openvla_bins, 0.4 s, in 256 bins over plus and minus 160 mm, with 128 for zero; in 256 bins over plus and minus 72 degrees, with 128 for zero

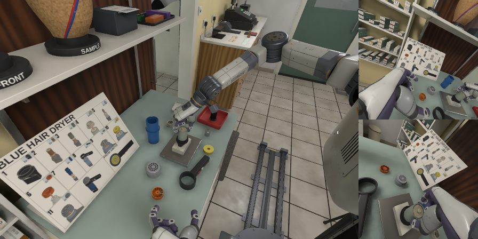R 15 48 825, -3 77 64, -97 13 -21, 21, tips 14 21 124, 14 70 125, 7 45 63, -10 43 56, -22 41 51. L -11 221 446, 7 -17 98, 99 9 -6, 52, tips 15 -1 124, 15 -92 125, 6 -43 75, -10 -40 66, -22 -39 59. Base. Camera 688, 3 -77 -64

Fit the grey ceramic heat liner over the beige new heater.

128 133 132 128 128 128 15 128 128 128 128 128 128 128 128 128 128 128 128 128 128 128 128 128 128 128 128 128 139 128 128 128 128 128 128 128 128 128 128 128 128 128 128 128 128 128 128
